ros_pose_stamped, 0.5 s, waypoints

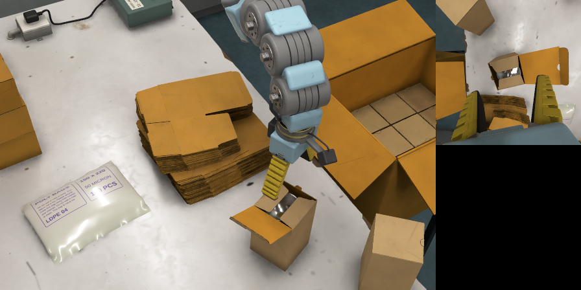R 480 263 250, 0 0 -100, 98 22 0, 92. Base. Camera 1044 735 1139, -43 -52 -74, -77 63 0
pose: {position: {x: 0.4801, y: 0.2633, z: 0.2501}, orientation: {x: -0.626, y: -0.780, z: 0.001, w: 0.002}}
gripper: {position: 0.0920}
base: {forward: 0.0000, left: 0.0000, turn_left: 0.000}

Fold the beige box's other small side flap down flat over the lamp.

finished: true
